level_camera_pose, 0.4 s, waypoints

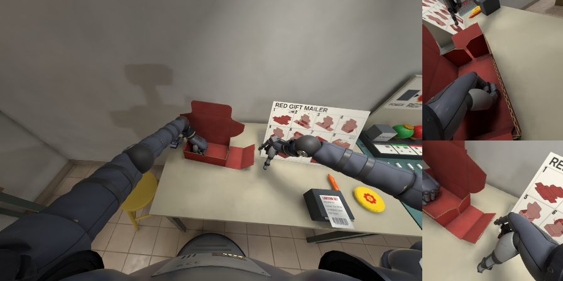R 242 556 367, -33 94 -11, 5 13 99, 71, tips 15 -12 123, 15 104 124, 7 44 74, -10 40 66, -22 39 59. L -68 673 447, -13 97 -20, -99 -10 12, 0, tips 35 -66 99, 21 -42 64, 5 -40 64, -10 -37 59, -22 -37 55. Base. Head 0 50. Camera 1443, 0 76 65, 100 0 0
R560639342467594489505513599071t500500500i500500500m500500500r500500500l500500500 L483668362487597480401490512000t500500500i500500500m500500500r500500500l500500500 B500500500 E500500

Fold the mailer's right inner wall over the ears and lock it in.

R559646343451586484520529594071i500502500 L482674362484597481402486512000t495519518l501500500
